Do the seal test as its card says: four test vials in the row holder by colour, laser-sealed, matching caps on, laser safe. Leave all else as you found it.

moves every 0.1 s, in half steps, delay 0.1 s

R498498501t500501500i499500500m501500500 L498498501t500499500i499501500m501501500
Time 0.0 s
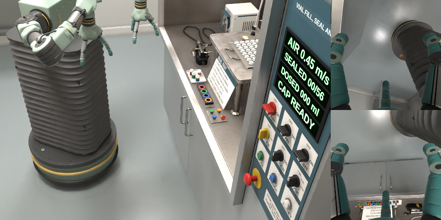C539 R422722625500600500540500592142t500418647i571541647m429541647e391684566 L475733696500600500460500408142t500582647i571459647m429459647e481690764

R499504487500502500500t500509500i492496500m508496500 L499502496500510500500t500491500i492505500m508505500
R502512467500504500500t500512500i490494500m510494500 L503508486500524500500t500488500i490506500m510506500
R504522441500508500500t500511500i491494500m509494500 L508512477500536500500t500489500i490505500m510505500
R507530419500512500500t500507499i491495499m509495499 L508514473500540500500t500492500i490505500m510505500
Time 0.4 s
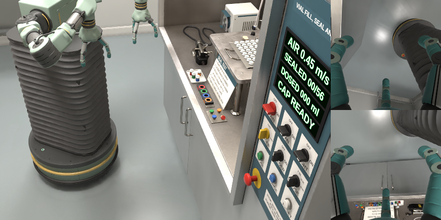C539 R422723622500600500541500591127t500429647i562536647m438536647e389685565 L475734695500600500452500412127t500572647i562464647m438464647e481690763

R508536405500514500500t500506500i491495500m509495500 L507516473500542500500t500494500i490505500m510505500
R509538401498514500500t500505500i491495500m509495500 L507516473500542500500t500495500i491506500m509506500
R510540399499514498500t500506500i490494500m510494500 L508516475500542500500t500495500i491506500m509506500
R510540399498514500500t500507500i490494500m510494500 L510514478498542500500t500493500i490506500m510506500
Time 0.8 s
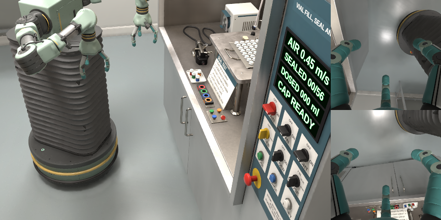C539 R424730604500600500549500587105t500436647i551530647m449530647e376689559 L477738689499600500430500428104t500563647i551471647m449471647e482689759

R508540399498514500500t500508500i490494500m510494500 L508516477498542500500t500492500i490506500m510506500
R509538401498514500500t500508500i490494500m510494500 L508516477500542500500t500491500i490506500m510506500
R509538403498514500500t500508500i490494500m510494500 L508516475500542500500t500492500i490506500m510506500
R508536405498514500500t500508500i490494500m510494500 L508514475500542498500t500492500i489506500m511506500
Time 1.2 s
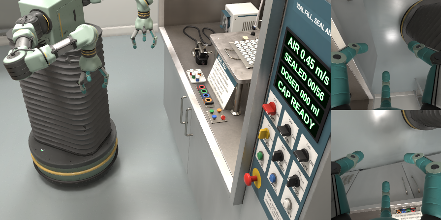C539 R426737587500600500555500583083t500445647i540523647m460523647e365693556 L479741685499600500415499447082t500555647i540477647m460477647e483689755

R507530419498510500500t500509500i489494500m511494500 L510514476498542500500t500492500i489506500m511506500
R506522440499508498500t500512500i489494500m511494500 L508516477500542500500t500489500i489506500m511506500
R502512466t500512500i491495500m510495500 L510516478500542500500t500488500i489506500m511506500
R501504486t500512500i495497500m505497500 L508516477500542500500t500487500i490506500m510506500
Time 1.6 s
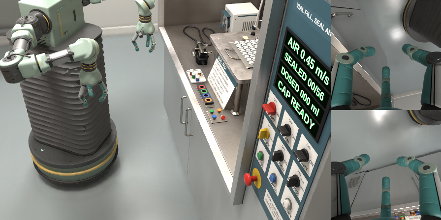C539 R428744571500600500562500579052t500459647i526515647m474515647e360696555 L481744680499600501403500475051t500541647i526485647m474485647e483689750

Rt500512500i497498500m503498500 L510514476498540500500t500487499i495503499m505503499e502512474
Rt500503499i495497498m504497498 L508514477498540500500t500487499i496502499m504502499
Rt500509497i486492494m513492494 L510516478498542500500t500498499i497502499m503502499
Rt500502499i498499499m502499499 L508516477500542500500t500495498i489506496m511506496
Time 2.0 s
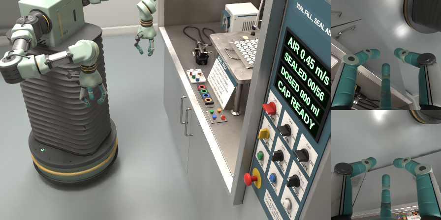C539 R428745569500600500562500579035t500470646i520512646m480512646e360697555 L482747675500600500400500501029t500525646i518489646m482489646e483690746

Rt500508498i493496497m507496497 L508514477500542500500t500496500i499500500m501500500
Rt500500502i507504503m493504503 L508514475500540500500t500497501i502499501m498499501
Rt500501500i500500501m500500501 L506510483500530500500t500498501
Rt500499502i507504503m494504503 L504504493498516500500t500498499i498502499m502502499
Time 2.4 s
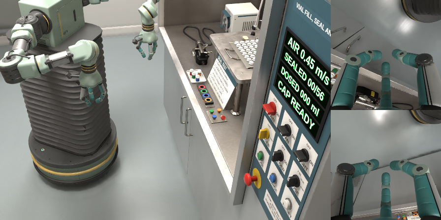C539 R428745569500600500562500579026t500476646i517510645m483510645e360697555 L484751670500600500404499528023t500523646i516491646m484491646e483690741

L500500500t500491496i488507494m512507494
Rm496502501 L499498504t500498499i498501499m502501499
Lt500496499i496502498m504502498
Lt500503503i508495504m492495504
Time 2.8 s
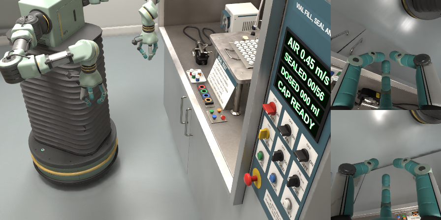C539 R428745569500600500562500579033t500475647i521512647m479512647e360697555 L485751669500600500405500532011t500517644i510494643m490494643e483691740

hold
hold
R497494503 L497496503
R497494505 L497494505
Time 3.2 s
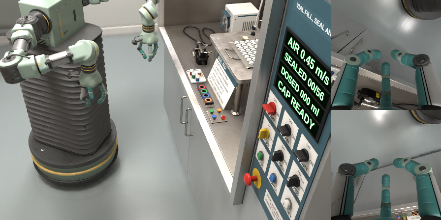C539 R428745569500600500562500579034t500475647i522513647m478512647e360697555 L485751669500600500405500532023t500520647i517490647m483490647e483691740

hold
L499496504
hold
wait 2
B503496504
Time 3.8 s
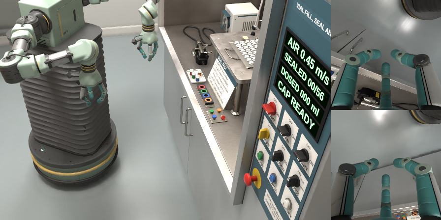C539 R428744570500600500562500579034t500475647i522513647m478512647e360696555 L484751670500600500405500531024t500520647i517490647m483490647e483690740

B509490510
B516483517
B521477523
B527471529
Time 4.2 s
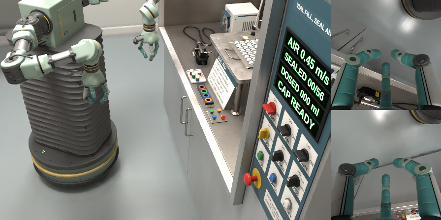C539 R432744568501600500560500580034t500475647i522513647m478512647e365697550 L487751669500600499404500529024t500520647i517490647m483490647e484690739

B533466534
B537461540
B541457544
B545453548
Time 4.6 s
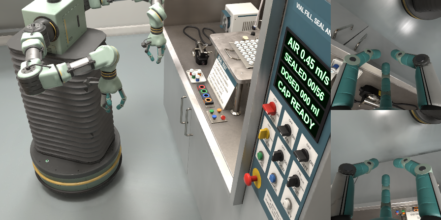C539 R452744557500600500552500586034t500475647i522513647m478512647e387697533 L496751663500600500402500520024t500520647i517490647m483490647e486690733

B548451550
B550449553
B551448553
B551448554
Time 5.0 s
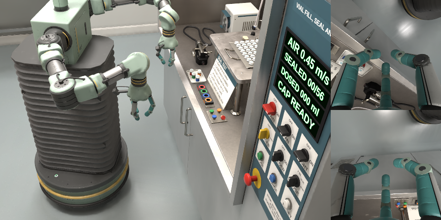C539 R483745545500600500539500592034t500475647i522513647m478512647e421697513 L511751656500600500400500505024t500520647i517490647m483490647e491690724

B550449553
B548451552
B546453549
B543455545
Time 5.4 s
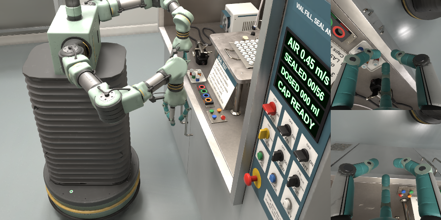C539 R517745538500600500524500597034t500475647i522513647m478512647e461696496 L527751652500600500401500490024t500520647i517490647m483490647e497690717

B539459541
R498496501500502500500 B534464537
B529469532
B524475526
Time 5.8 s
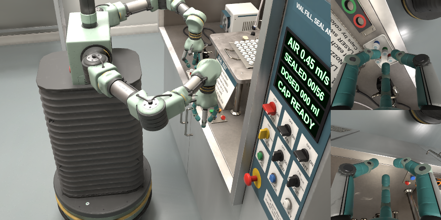C539 R542745536500600500513500599034t500475647i522513647m478512647e494696488 L539751651500600500402500479024t500520647i517490647m483490647e502690711

B518481519
B512487513
hold
hold
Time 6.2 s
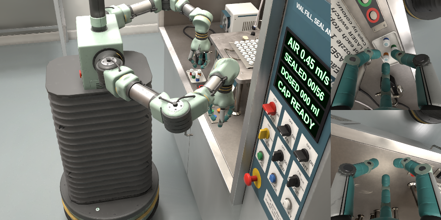C539 R558745537500600500507500600034t500475647i522513647m478512647e511696485 L548751651500600500404500472024t500520647i517490647m483490647e505690709

hold
hold
hold
hold
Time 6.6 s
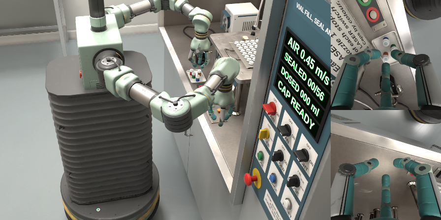C539 R558744537500600500506500600034t500475647i522513647m478512647e511696485 L547751651500600499404500471024t500520647i517490647m483490647e506690708

hold
hold
hold
L494518499
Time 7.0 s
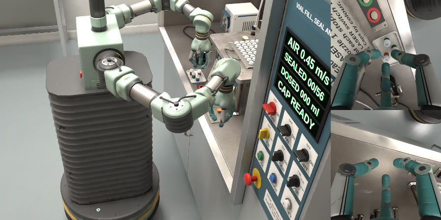C539 R559745536500600500506500600034t500475647i522513647m478512647e511696485 L548751651500600500404500471024t500520647i517490647m483490647e506690708

L493542494
L491560494
L493558496
L494550499
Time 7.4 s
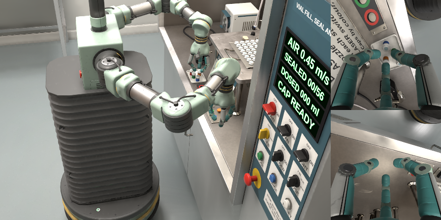C539 R558744537500600500506500600034t500475647i522513647m478512647e511696485 L547756650500600500404500471024t500520647i517490647m483490647e506694708

L496540499
L498524500
hold
hold
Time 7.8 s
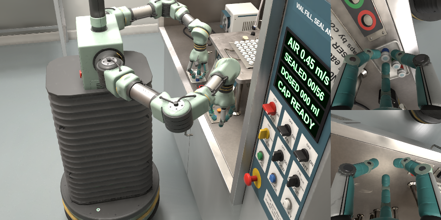C539 R558744537500600500506500600034t500475647i522513647m478512647e511696485 L546765650500600500404500471024t500520647i517490647m483490647e507700708

hold
Lt500495500i496502500m504502500
Lt500494500i495503500m505503500
Lt500494500
Lt500499499i498501499m502501499
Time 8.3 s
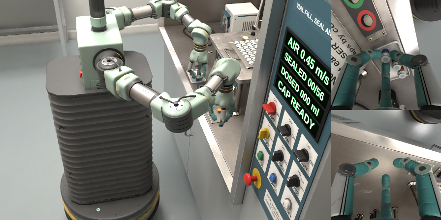C539 R558744537500600500506500600034t500475647i522513647m478512647e511696485 L546766650500600500404500471018t500516647i515491647m485491647e507700708

Lt500496497i494503496m506503496
Lt500493496i490506494m510506494
L498494501t500491496i489507494m511507494
L498478501
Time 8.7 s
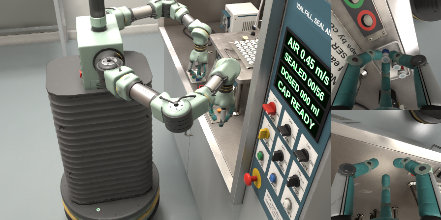C539 R558744537500600500506500600034t500475647i522513647m478512647e511696485 L546766650500600500404500471015t500515646i514492646m487492646e507700708

L498456500i490506495m510506495
L498436491
L500432475500500498500
L505446446502500492500
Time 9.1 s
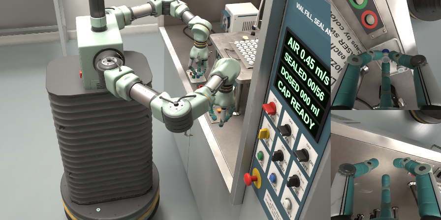C539 R558744537500600500506500600034t500475647i522513647m478512647e511696485 L546760649500600500404500471014t500515646i513492646m487492646e507696707

L512470416503500488500e535492432
L515488397504502484500
L516496391504500484500
L514498392502500484500
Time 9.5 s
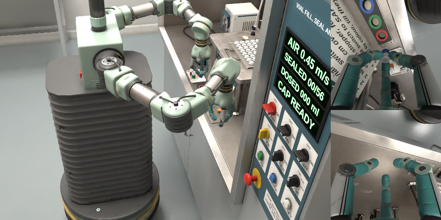C539 R558744537500600500506500600034t500475647i522513647m478512647e511696485 L548753638505600501404505471014t500515646i513492646m487492646e512692697

L512500398502500484500
L509512422501502488500
L504524448500502492500
L501534478501500496500
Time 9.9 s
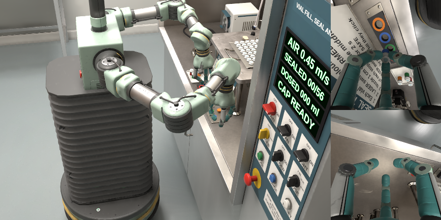C539 R558744536500600500506500600034t500475647i522513647m478512647e511696485 L552753617515599503405516472014t500515646i513492646m487492646e517691680

L499534494
L500522502
hold
hold
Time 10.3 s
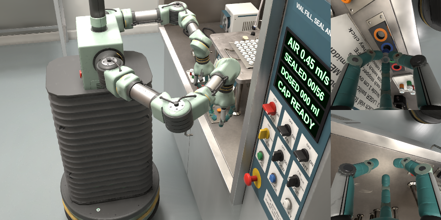C539 R558744537500600500506500600034t500475647i522513647m478512647e511696485 L553760614517599504405517472014t500515646i513492646m487492646e518695677

hold
L496498501t500490495i488506493m511507493
L496502501t500489494i486507492m513508492
L498506501
L498510501i486508492
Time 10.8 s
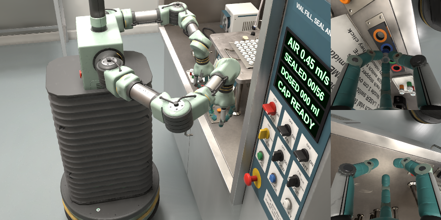C539 R558744537500600500506500600034t500475647i522513647m478512647e511696485 L552760614517599504405517472014t500514646i513492646m487492646e518696677

L498508501t500489495
L498508501
L496504501
hold
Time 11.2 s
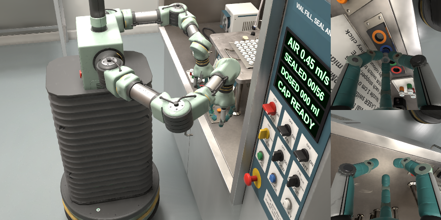C539 R558744537500600500506500600034t500475647i522513647m478512647e511696485 L552762614517599504405517472014t500514646i513492646m487492646e518697677

L494498501
L494498501
L496500501497500503500
L500502502496500509500
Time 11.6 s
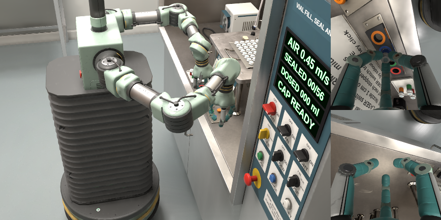C539 R558744537500600500506500600034t500475647i522513647m478512647e511696485 L552763614517599504405517472014t500514646i513492646m487492646e518697677

L503506503494500515500e503522495
L505508503495500519500
L506508501495500519500
L507508504495500519500
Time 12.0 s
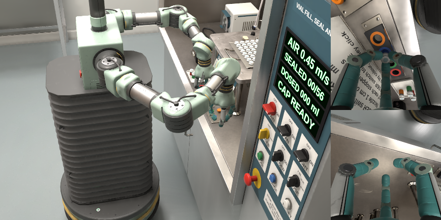C539 R558744537500600500506500600034t500475647i522513647m478512647e511696485 L552764614509600501404509472013t500514646i513492646m487492646e518700677

L503504503497500514500
L501500502
hold
hold
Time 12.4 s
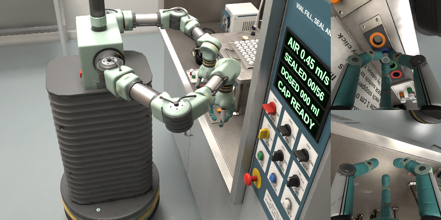C539 R558744537500600500506500600034t500475647i522513647m478512647e511696485 L553766614499600499404499472013t500514646i513492646m487492646e519701676

L498498501t500491496i488507494m511507494
Lt500496499i495503498m505503498
Lt500501500i501500500m499500500
L498494501t500502500i501499500m498499500
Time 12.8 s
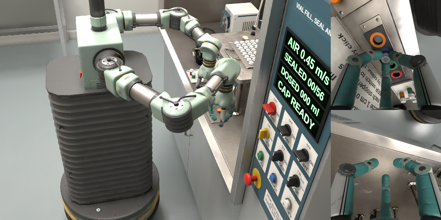C539 R558744537500600500506500600034t500475647i522513647m478512647e511696485 L553766614499600499404499472015t500515647i514492646m487492646e519701675

L498476501t500503499i502498499m498499499
L497456505
L490448524500504500500i501499500m499499500
L483452552500506500500t500501501i501500501
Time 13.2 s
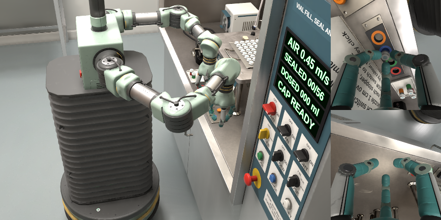C539 R558744537500600500506500600034t500475647i522513647m478512647e511696485 L554762614499600499404499472020t500518646i515491646m485491646e519699676

L477466579500508500500t500501501i501500501m499499501
L472478598500510500500
L468488607500512500500t500501500i501500500m499500501e467494595
L467488611500514500500m499500500e461494595
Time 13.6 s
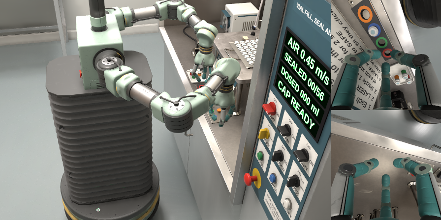C539 R558744537500600500506500600034t500475647i522513647m478512647e511696485 L549755629500600499403500478022t500519647i517490647m484490646e515693688

L469488612502514500500e455496594
L470488608502512500500
L471496594502510500500
L476506574500508500500
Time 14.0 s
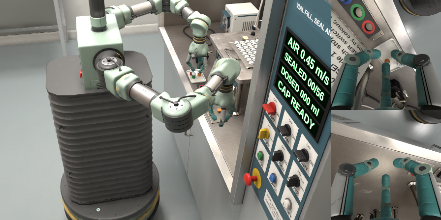C539 R558744537500600500506500600034t500475647i522513647m478512647e511696485 L544754649500600499401500486023t500520647i517490647m483490646e507692706

L485520544500506500500
L493528519
L497524503
hold
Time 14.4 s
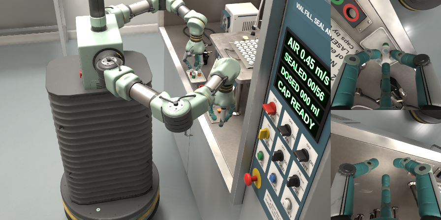C539 R558744537500600500506500600034t500475647i522513647m478512647e511696485 L542758656500600499401500489023t500520647i517490647m483490646e502693715

hold
hold
L498512501
L500528502
L500538502
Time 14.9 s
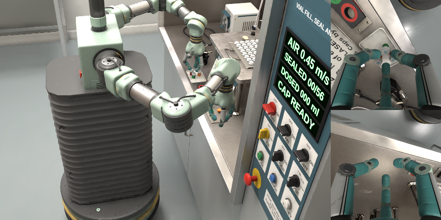C539 R558744537500600500506500600034t500475647i522513647m478512647e511696485 L542759656500600500401500489023t500520647i517490647m483490646e502695715

L498532501
L498518501
L498508501
L498500501
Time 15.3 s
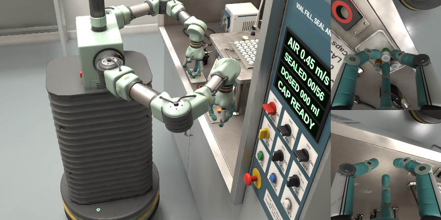C539 R558744537500600500506500600034t500475647i522513647m478512647e511696485 L542765657500600500401500489023t500520647i517490647m483490646e502698714

hold
hold
Lt500495500i496502500m504502500
hold
Lt500495500i496502500m504502500
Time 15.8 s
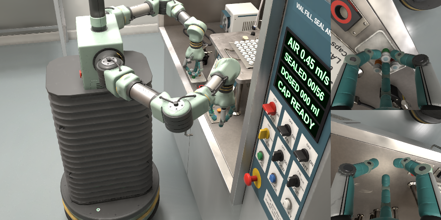C539 R558744537500600500506500600034t500475647i522513647m478512647e511696485 L542766657500600500401500489019t500517647i516491647m484491646e502699714

Lt500496500i495503500m504502500
Lt500497498i496502498m504502498
Lt500494496i492505495m508505495
Lt500491495i489507493m511507493
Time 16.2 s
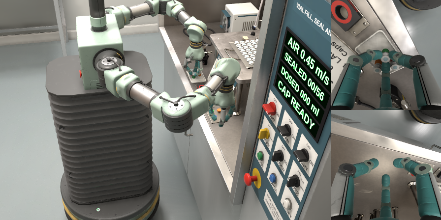C539 R558744537500600500506500600034t500475647i522513647m478512647e511696485 L542766657500600500401500489015t500515647i514492647m486492647e502699714

Lt500492496m510506494
L498488501i490506495
L498468501m510505495
L499446496
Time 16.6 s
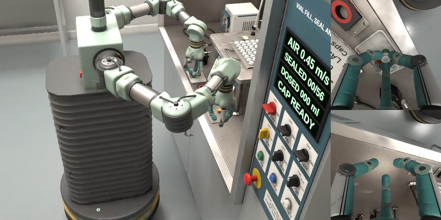C539 R558744537500600500506500600034t500475647i522513647m478512647e511696485 L542765657500600500401500489014t500515646i513492646m487493646e502698714

L501430486500498498500
L507436461501492494500
L514458431500484490500
L521482406501478486500
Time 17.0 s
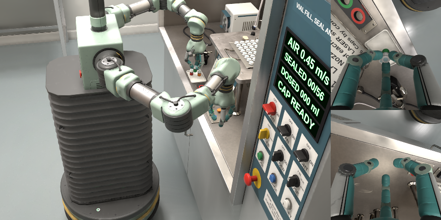C539 R558744537500600500506500600034t500475647i522513647m478512647e511696485 L543754652502600500401502486014t500515646i513492646m487493646e503691712

L523494395502476484500e549514415
L523498395502476484500e546512410
L522500398500478484500e540510411
L518506416499482485500e531510423
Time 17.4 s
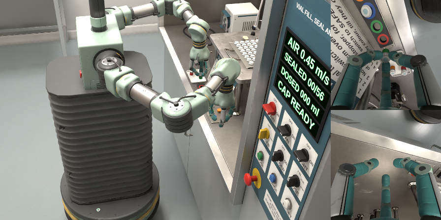C539 R558745536500600500506500600034t500475647i522513647m478512647e511697485 L548753633511599502405512471014t500515646i513492646m487493646e511692698

L512522443500488490500e521524445
L505534472
L500538490499496498500
L498530500
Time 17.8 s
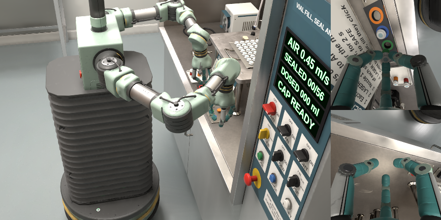C539 R558744536500600500506500600034t500475647i522513647m478512647e511696485 L551756623517599504408517465014t500515646i513492646m487493646e516695687

R498498501 L498516501
hold
hold
hold
hold
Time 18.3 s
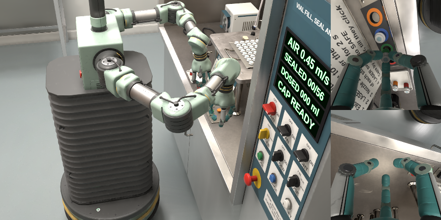C539 R558744537500600500506500600034t500475647i522513647m478512647e511696485 L551761623517598503408517464014t500515646i513492646m487493646e516698686

L498500501t500490495i487508492m513506493
L498504500t500489495i486509492m514507493
L498506500
L498506500
hold
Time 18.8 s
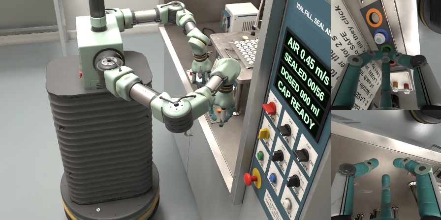C539 R558744537500600500506500600034t500475647i522513647m478512647e511696485 L551762622517599503408517464013t500514646i513493646m487493646e516698686

L496502501
L494500501
L492500500
L494498501500500502500
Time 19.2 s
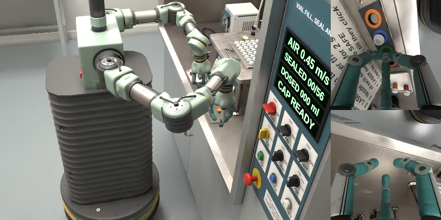C539 R558745537500600500506500600034t500475647i522513647m478512647e511696485 L551763622517599503408517464013t500514646i513493646m487493646e516699686

L498502501499502506500
L503504503497502512500
L505506503496500516500
L507506504494500517500
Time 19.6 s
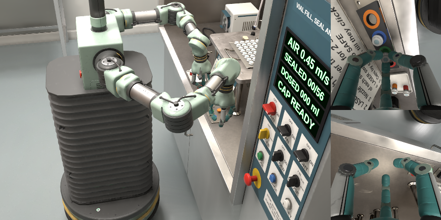C539 R558744537500600500506500600034t500475647i522513647m478512647e511696485 L550763622514599503408514464013t500514646i513493646m487492646e516700686

L505508503494500517500
L505506503494500515500
hold
L500498500
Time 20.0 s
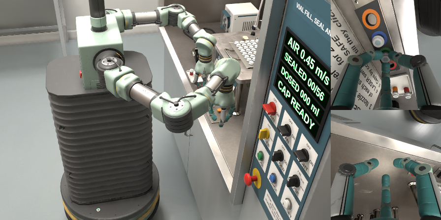C539 R558745537500600500506500600034t500475647i522513647m478512647e511696485 L552765623503600499407502464013t500514646i513493646m487492646e517701685

hold
hold
hold
L498498501500500500500t500494497i491505495m508505495
L498500501t500499499i498501499m502501499
